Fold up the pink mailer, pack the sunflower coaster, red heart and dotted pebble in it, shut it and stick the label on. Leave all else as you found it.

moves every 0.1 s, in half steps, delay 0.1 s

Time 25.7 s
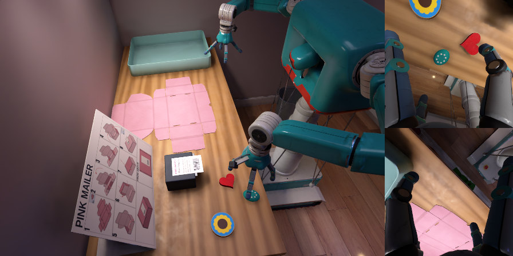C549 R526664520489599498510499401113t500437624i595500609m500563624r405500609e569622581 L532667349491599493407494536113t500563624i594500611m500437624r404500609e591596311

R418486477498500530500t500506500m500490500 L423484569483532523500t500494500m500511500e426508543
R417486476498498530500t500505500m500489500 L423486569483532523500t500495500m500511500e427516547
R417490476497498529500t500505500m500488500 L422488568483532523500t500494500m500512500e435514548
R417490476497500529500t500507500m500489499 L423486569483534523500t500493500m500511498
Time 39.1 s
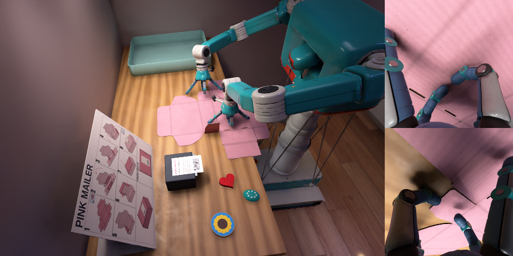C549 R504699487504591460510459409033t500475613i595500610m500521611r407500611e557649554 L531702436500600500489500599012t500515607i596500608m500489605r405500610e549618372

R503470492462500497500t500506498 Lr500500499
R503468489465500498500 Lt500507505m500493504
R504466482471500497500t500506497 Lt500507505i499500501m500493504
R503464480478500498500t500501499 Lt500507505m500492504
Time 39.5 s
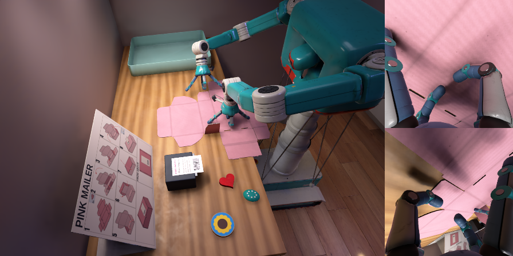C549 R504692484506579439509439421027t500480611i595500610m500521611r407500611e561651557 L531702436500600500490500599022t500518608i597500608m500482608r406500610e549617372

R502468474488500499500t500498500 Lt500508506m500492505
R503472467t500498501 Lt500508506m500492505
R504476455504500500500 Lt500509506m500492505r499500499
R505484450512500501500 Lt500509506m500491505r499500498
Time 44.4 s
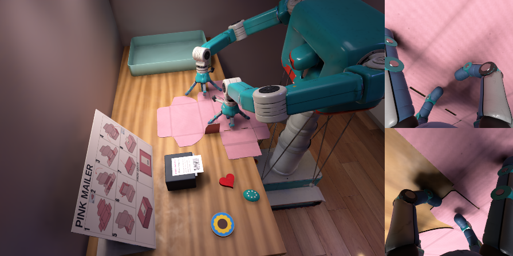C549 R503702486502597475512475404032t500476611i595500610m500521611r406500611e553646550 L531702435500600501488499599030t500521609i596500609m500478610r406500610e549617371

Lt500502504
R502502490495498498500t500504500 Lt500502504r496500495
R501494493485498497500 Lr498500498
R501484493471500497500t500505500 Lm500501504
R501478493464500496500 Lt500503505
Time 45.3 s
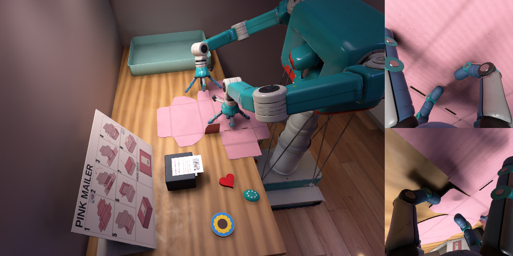C549 R503695486506584446510446417033t500475613i595500610m500521611r406500611e559650556 L531701435500600500488500599029t500520611i596500609m500478611r406500611e549617371

R507466469476498497500r497500497
R507470458485498497500t500506499 Lt500505504
R508476455495500498500t500501501e489496488 Lr498500498
R507484449504500500500t500497504 Lt500505505m500500504
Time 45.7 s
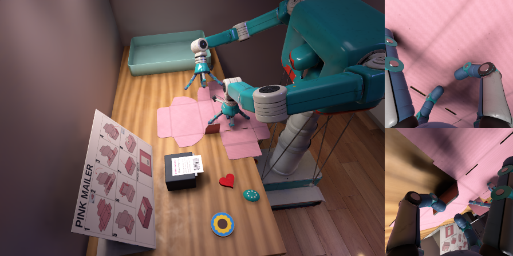C549 R504687480508576435509435425021t500487606i595500610m500521611r406500611e558650555 L531701435500600500488500599029t500521611i596500609m500479611r406500611e549617371

R509490443510500502500t500494506 Lt500505505r501500500
R509498439512500501500t500491507 Lm500499504r499500500
R506500438512500501500t500493504 Lt500506505r497500498
R506510438509500500500t500495503
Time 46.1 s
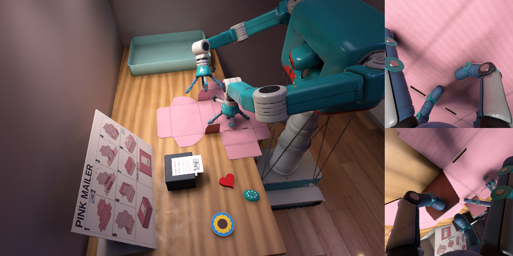C549 R506686468507580441510440420027t500481611i595500610m500521611r406500611e553649548 L531701435500600500488500599029t500521611i596500609m500479611r407500611e549617371

R505520441t500496502 Lr497500497
R504530448 Lm500498504
R504534460t500499500
R502532474
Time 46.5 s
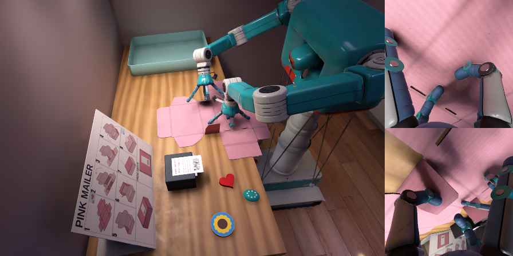C549 R507691456507582443510443419032t500476613i595500610m500521611r406500611e552651539 L531701435500600500488500599029t500521611i596500609m500479611r406500610e549617371

R501522488t500501499 Lt500507505r498500498
R498486514 Lm500497504
R498448539504500500500t500502499 L502514499
R501428554510500502500 L502486499
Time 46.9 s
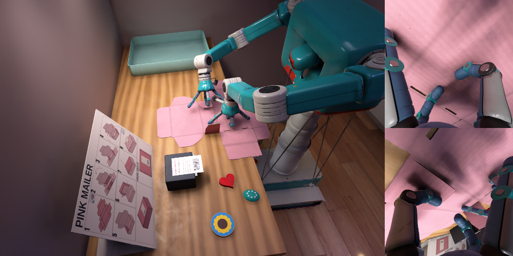C549 R507692456507582444510443418031t500477612i595500610m500521611r406500611e552650541 L531701435500600500488500599029t500521611i596500609m500479611r406500611e549617371

R511428551517500502500 L502454499t500507505
R533444528529500503500 L501428497504500500500t500502501m500499500
R556458504539500505500 L503418496510500502500t500496497m500501497r497500497
R565468491541500506500 L503418494513500502500t500495496
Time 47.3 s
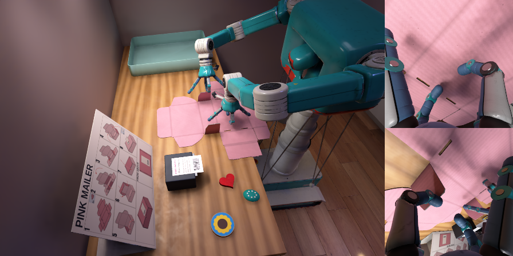C549 R512679465505591458511458410030t500478612i595500610m500521611r406500611e548641546 L531691434500600502488498599037t500527615i596500609m500477614r406500611e549609366

R561472491539500505500 L502426495510500502500t500496497m500501498
R538482496524500503500 L501452497
R515492499509500500500 L502482499502500499500
hold
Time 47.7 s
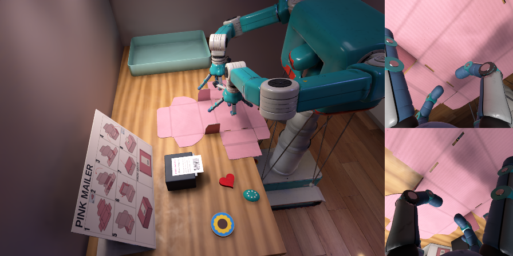C549 R522675464502598479512479403030t500478612i595500610m500521611r406500611e545637542 L531679433499600508488492599031t500522612i596500609m500478612r406500611e550603362

hold
L502496499
R500488500e499488503 L503488501e502496499
R501472502e501470502 L503472501e503488496
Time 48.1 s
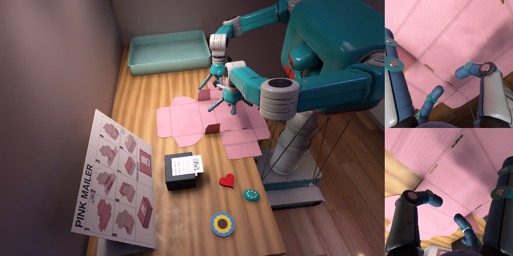C549 R522675464503598479512479403030t500478612i595500610m500521611r406500611e545636541 L531678433499600508488492599031t500522612i596500609m500478611r406500611e550603361

R501456502e503456501 L502456499e504478495
R503446501e502450499 L502446499e504470495
R504444498e499450498 L503446501e504468495
R502450499e499454498 L501450502e504470498
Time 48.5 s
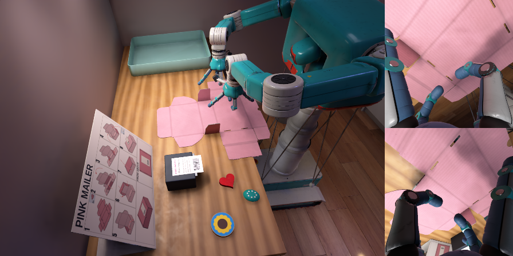C549 R522665464503598479512479403030t500478612i595500610m500521611r406500611e545626542 L531669433499600508488491599031t500522612i596500609m500478611r406500611e551597360

R503460501e502462499 L502460499e504474498
R503464501e504466500 L503462501e504476498
R502468499e504466500 L503470501e504480500
Re504478500 L502484499e502492499
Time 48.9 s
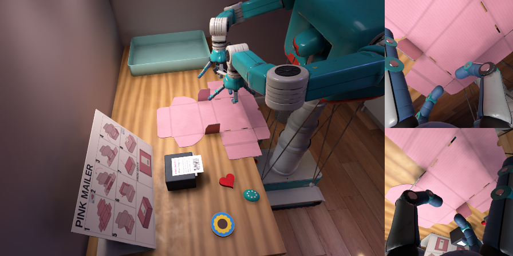C549 R522656464503598479512479403030t500478612i595500610m500521611r406500611e545617541 L531660433499600509488491599031t500522612i596500609m500478611r406500611e551591360

Le502502499
hold
hold
L503496501
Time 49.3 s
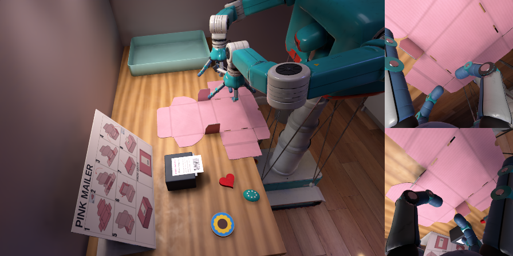C549 R522656464503598479512479403030t500478612i595500610m500521611r406500611e546617541 L531659433499600508488492599031t500522612i596500609m500478611r406500611e552592360

hold
Lt500504504i497500502m500495504r499500499
Lt500519512i490500508m500480512r507500505
Lt500535513i483500511m500462513r515500509
Lt500542507i480500512m500456507r518500510
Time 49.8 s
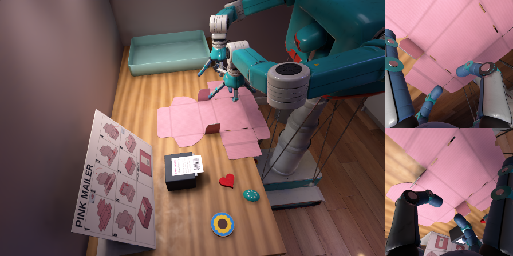C549 R522656464503598479512479403030t500478612i595500610m500521611r406500611e546617541 L531659433499600508488492599053t500533620i591500613m500467620r411500615e552592360

Lt500531500m500467500r513500506
Lt500518497r506500501
Lt500507498r500500499
hold
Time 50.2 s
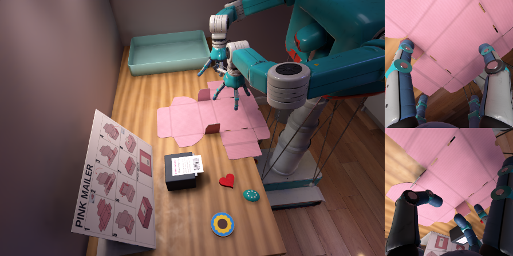C549 R522656464503598479512479403030t500478612i595500610m500521611r406500611e546617541 L531659433499600508488492599126t500571623i574500623m500429624r429500625e552592360

Lt500501500
Rt500495504i499500501m500505505r499500500
Rt500482511i492500506m500520512r507500505
Rt500465513i483500511m500538513r515500510
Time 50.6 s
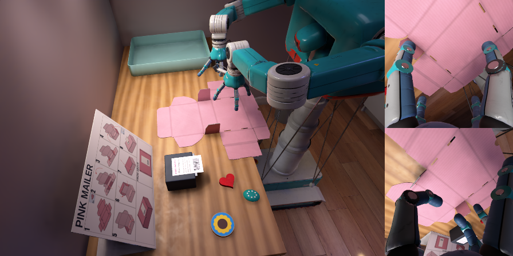C549 R522656464503598479512479403035t500475614i594500610m500524614r406500611e546617541 L531659433499600508488492599126t500573623i573500623m500428623r427500623e552592360

Rt500460508i480500512m500544507r519500511
Rt500470501i485500508m500533500r515500508
Rt500482497
hold
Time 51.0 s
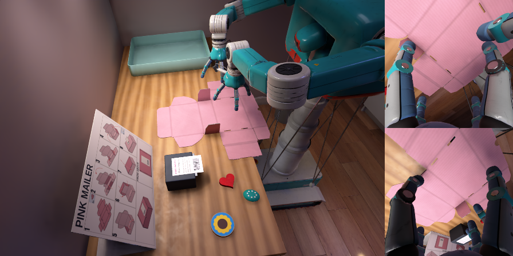C549 R522656464503598479512479403121t500433625i575500622m500568624r425500622e546617541 L531659433499600508488492599126t500573623i573500623m500428623r427500623e552592360

Rt500496499
R502500499501500502500t500502500i496500500m500497500r504500500 L504498500501498502500t500496500i496500500m500503500r504500500
R494522488508500503500t500514500i488500500m500488500r512500500 L528510497499484507500t500488500i488500500m500512500r512500500
R486546473517500502500t500512500i488500500m500488500r512500500 L556524491497466511500t500488500i488500500m500512500
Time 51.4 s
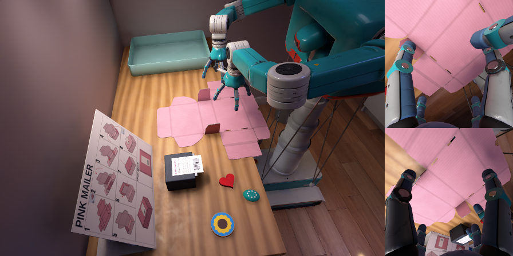C549 R521656464502598480512480403126t500430623i571500623m500570623r430500623e545617540 L532660433498600509486491599126t500570623i570500624m500430623r430500624e552592359

R482558466522500502500t500510500i489500500m500490500r511500500 L568530487496456513500t500490500i489500500m500511500r510500500
R482562466522500502500t500499501i496500501m500496501r504500501 L570532488495452516500t500493500i489500500m500511500r510500500
R483562473517500502500t500512502i478500501m500478501r522500501 L570532491495452516500t500495500i489500500m500511500r511500500
R486566478513500502500t500498500i498500500m500498500r502500500 L571534492497454515500t500495500i489500500m500510500r510500500
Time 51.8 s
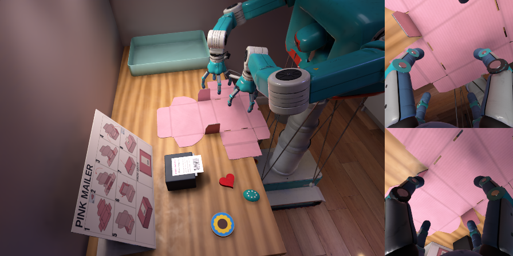C549 R517670457501600495512495401104t500440624i558500624m500558624r442500624e543619526 L546667431485599503456491589099t500557623i555500624m500445624r444500624e552597359

R493568486508500503500t500499499 L568536501498460514500t500495500i496500500m500504500r503500500
R500570496t500497498 L566536513503466514500t500493500i496500500m500504500r504500500
R501572502t500501499i504500499r496500499 L564538523505470513500t500501500i495500500m500505500r505500500
R501570502 L563542526505474513500t500489499i477500496m500523496r523500496
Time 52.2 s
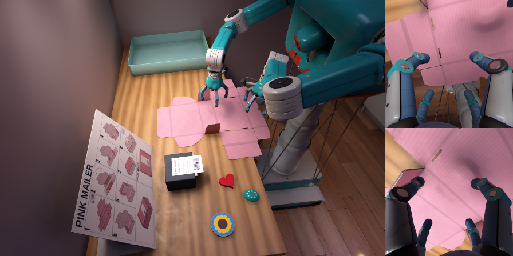C549 R515687455500600500512500401099t500443623i556500624m500555624r444500624e546625520 L561676433474597498432483571084t500550624i547500624m500453624r452500624e554609366

R503562501 L557548522505478513500t500497500i499500500m500501500r502500500
R502546499 L545552517502484512500t500496500i499500500m500501500r502500500
R501534502 L531564511501490511500t500502500i511500501m500489501r490500501
R501526502 L518570504500496509500t500501500r494500500
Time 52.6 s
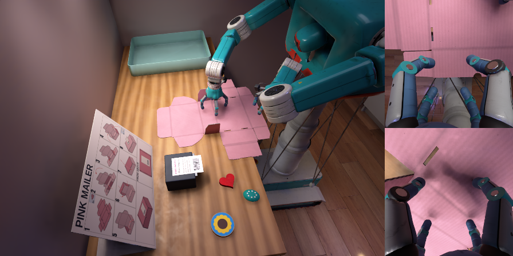C549 R516698455500600500512500401099t500443623i557500623m500556624r443500623e549629517 L570686436467594496426476562074t500546623i541500623m500459623r459500623e558622375

R502516499m500501500 L506560499m500495500
L495542498e506514503
L487532498
Rm500502500 L486526498
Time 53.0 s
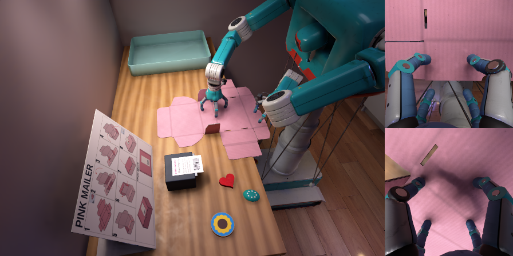C549 R515699455500600499513499401099t500443623i557500623m500556623r443500623e549630518 L571699437464593496426474562080t500547623i547500623m500454623r454500623e560627376

R503514501 L478512496
Rm500502500 L470496495
L473468496
Ri499500501m500503501 L481442499501500497500
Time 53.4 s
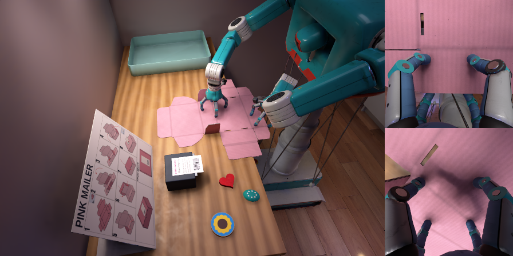C549 R515699455500600499513499401099t500443623i557500623m500556623r444500623e549630517 L566700436464593496426474562080t500547623i547500623m500453623r454500623e559625374

L471434497501500493500
Rr499500500 L457438495502500490500
Rm500503500 L443448494501500488500m500503500r502500500
L431460493501500488500r503500500
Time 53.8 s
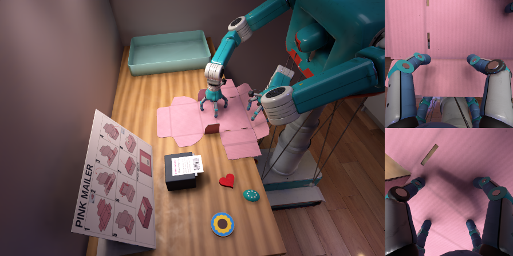C549 R515699455500600499513499401099t500443623i557500623m500556623r443500623e549630517 L559687435471596496424479562083t500547623i547500623m500451623r451500623e555615369

Ri498500501 L426478491501498488500m500504500
Rm500504500 L425492490502498490500m500505500r504500500
L423508491502500495500e496482488
L427522491501500497500m500505500r505500500
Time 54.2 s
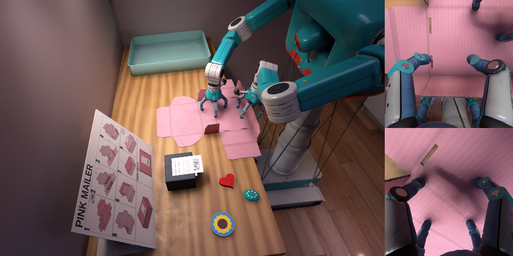C549 R515699455500600498512498401099t500443623i557500623m500556623r443500623e549630517 L546684433478597497423484562082t500547623i547500623m500451623r451500623e554610365

Ri498500501 L446530492m500505500r505500500
L465528493r506500500
L475528495
Rm500504500 L475528495499498503500r507500501
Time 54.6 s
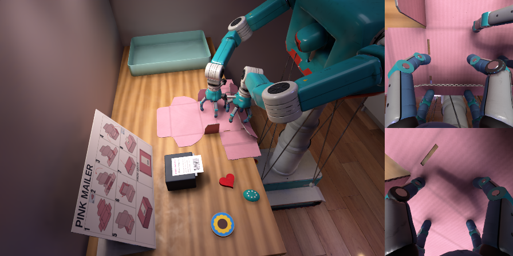C549 R515699455500600499512499401100t500443623i557500623m500557623r443500623e549630517 L538689433480598498423486562081t500547623i547500623m500452622r451500622e554611366

L501500497
R501512502r501500500 L537462501499496507500m500506502r508500502
R501496502 L562432506r508500501
R504478503i499500501 L565420507499500507500m500501500r506500500
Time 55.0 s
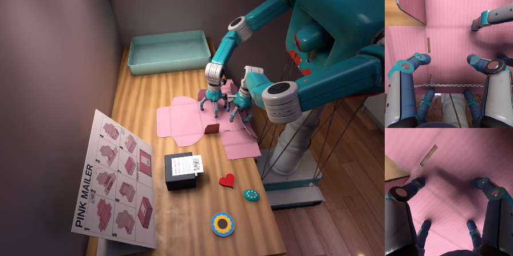C549 R515699455500600499512499401102t500443623i557500623m500559623r444500623e549630518 L542684433479598498423485562078t500547623i547500623m500456623r455500624e554608365

R503474501m500499500 L543444505498500505500m500498500
Ri501500500m500498500 L517478502m500497500r499500500
Rm500497500 Lm500497500r496500500
Ri501500499 Lr495500500
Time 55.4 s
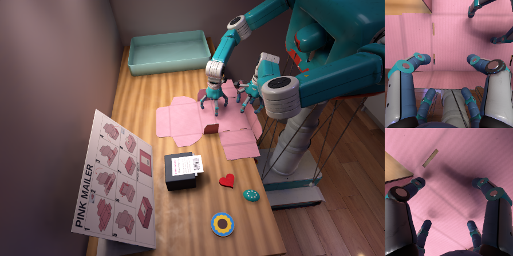C549 R516696455500600500512500401102t500443623i556500624m500559623r444500623e548629518 L549675434476597497423483562079t500547623i547500623m500455624r458500623e553605365

hold
hold
R533494503500472500500t500503500i497500500m500497500r504500500 L530500480504474495500t500497500i497500500m500503500r503500500
R565492507500442500500t500510500i495500500m500490500r506500500 L559502462508448489500t500495500i495500500m500505500r504500500
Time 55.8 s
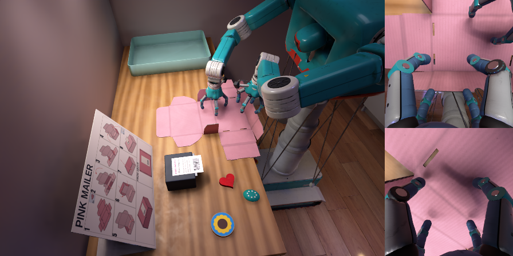C549 R516696455500600500515500401100t500443623i557500623m500557623r444500623e548629520 L550675433477597497422483560080t500547623i547500623m500454623r454500623e553607363

R578492511502432499500i495500500m500495500 L573502453509438486500
R578492511502432499500t500502500i495500500m500495500r506500500 L573500453509438486500t500490499i486500498m500514498r514500498e526532450
R577492509502432499500t500499500i495500500m500496500r505500500 L570502452509438486500t500499500i498500500m500502500r502500500e531532448
R570496509502438499500i495500500 L570502452509438486500i501500500m500498500r499500500e539536446
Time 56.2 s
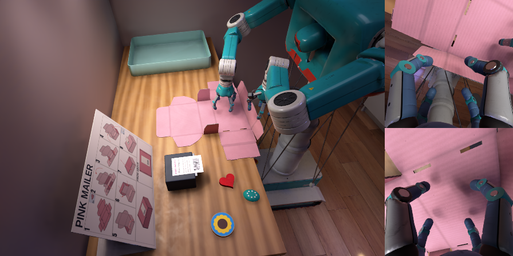C549 R533695457499600500561501421086t500451624i551500623m500550623r450500623e549628528 L565676423489599496402489518063t500539623i538500623m500463623r463500623e559614353

R544512506500460500500t500501500 L571502454509436486500e545536443
R517530502t500503500 L565506457507440487500m500497500r497500500
R503534501i494500500m500493500r507500500 L542524472505464493500
R500528500t500512498i481500497m500480497r520500497 L516542487
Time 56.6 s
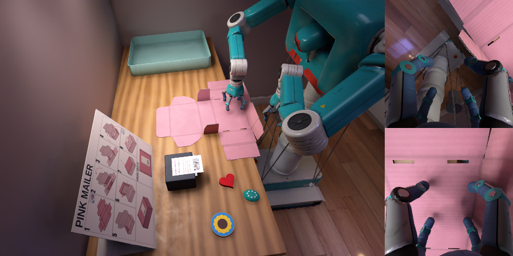C549 R540699458499600500578501438082t500452624i547500623m500547623r453500623e550630529 L579678414499600500403499474070t500542623i541500623m500459623r459500623e569621341

R499520503t500502500i495500500m500495500r505500500 L502550495500498500500
Rt500499500i503500501m500502501r496500501 L495548496
Rt500495501i509500502m500505502r489500502 L475530495
R497518506503502501500i510500502m500506502r488500502 L455510496
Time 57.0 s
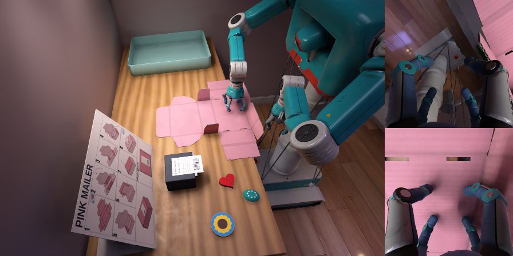C549 R541699458500600499578499438073t500456623i540500622m500543622r462500622e550630528 L579688412500600500404500472070t500542623i541500623m500459623r459500623e572625340

Rt500496500i511500501m500506502r487500501 L443500498
Ri512500501m500507502r486500501 L443498503e483480507
Rt500499500i513500501r485500501 L448494516e476484519
Rt500501500i512500501m500507502 L459492533
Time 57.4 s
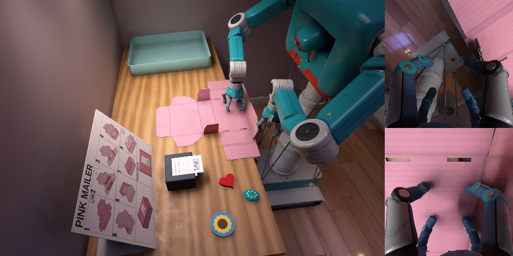C549 R540699458500600499579499438079t500451623i543500623m500544623r456500623e550630529 L568689412499600500404499472070t500541623i541500623m500459623r459500623e569621341

Rt500502500i511500501m500507501r488500500 L469492544
Ri511500501m500508501r489500500 L477494551
R502520504 L485496553
Ri511500500m500508501 L490498555
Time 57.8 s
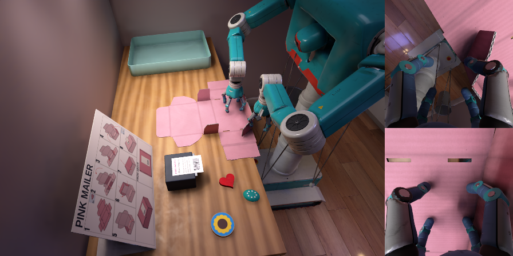C549 R540699458500600499579499438078t500453623i546500623m500545623r449500623e550630529 L562688422499600500404499472070t500542623i541500623m500459623r459500623e564623351

Rm500509501r495500500 L493498556
Rr496500500 L497498556t500500499
Rr497500500 L501498540
Ri507500501m500510501r498500501 L500496522t500498499r499500500
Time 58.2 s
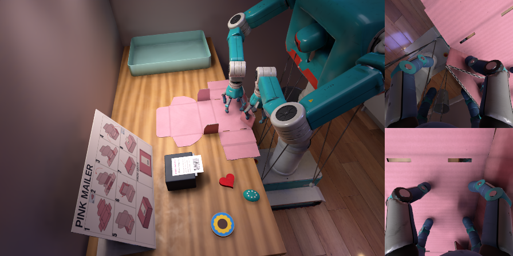C549 R540699458500600499579499438078t500453623i550500623m500545623r449500623e550630529 L561688433500600500404500472072t500543623i541500623m500459623r459500623e561625361

Ri506500501r499500501 L499486503t500498500
Rr500500501 L500472491t500498500
Ri505500501m500510501r500500501 L500450487t500498500
Ri504500501r501500501 L501438484501504502500
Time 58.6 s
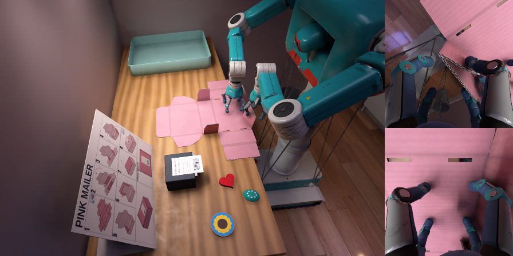C549 R540699458500600499579499438079t500453623i550500623m500546623r449500623e550630529 L561684434499600500404500472071t500542623i541500623m500459623r458500623e560622360

Rm500511501r502500501 L499456471505528509500t500498500
Ri503500501 L497484456509554518500t500500501e506464438
Ri502500501r503500500 L497498447512564523500e517464424
Ri501500501r504500500 L496500445512566523500t500501500
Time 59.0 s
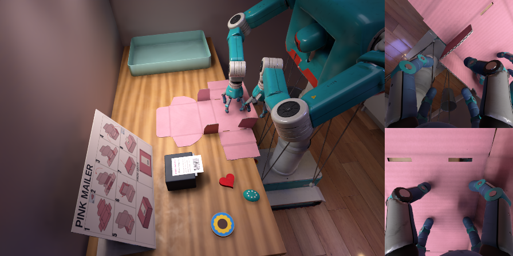C549 R540699458500600499579499438079t500453623i550500623m500546623r450500624e550630529 L560676427490599507400491498069t500541623i541500623m500459623r458500623e561615348

L495502448514566522500
Ri500500501r505500500 L495504448514568522500
Ri499500500m500511500r506500500 L495506448512568523500e548460419
Ri498500500 L494508449513566525500e551456426
